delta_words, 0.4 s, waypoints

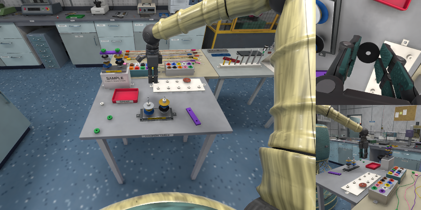R -28 439 697, 0 100 2, -4 -2 100, 37. Camera 595, 0 68 73, 100 0 0

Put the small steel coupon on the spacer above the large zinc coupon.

R left 19 up 10 near 134 tipnear 1 close 10
